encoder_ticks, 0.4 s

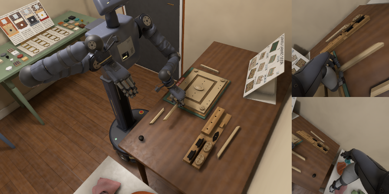R joints -4 110 42 126 102 -81 48, 401 -301 451, 0 0 -100, 100 0 0, 96, tips 15 -12 123, 21 106 124, 4 106 125, -13 107 122, -28 104 102. L joints 35 18 -62 111 6 -95 63, 473 17 63, 0 0 -100, -100 1 0, 4, tips 18 -33 106, 18 -60 108, 6 -45 63, -10 -43 56, -22 -42 51. Torso joints 768. Base. Camera 919 -704 1052, -49 49 -72, 78 61 -11
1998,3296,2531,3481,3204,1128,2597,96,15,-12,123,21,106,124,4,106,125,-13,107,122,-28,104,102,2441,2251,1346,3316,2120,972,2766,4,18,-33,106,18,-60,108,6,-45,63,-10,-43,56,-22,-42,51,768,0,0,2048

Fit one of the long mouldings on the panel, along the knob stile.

1999,3296,2531,3481,3205,1127,2597,96,15,-12,123,21,106,124,4,106,125,-13,107,122,-28,104,102,2409,2433,1432,3378,2217,1076,2707,0,18,-41,102,20,-51,103,6,-44,63,-11,-43,56,-22,-42,51,768,0,0,2048
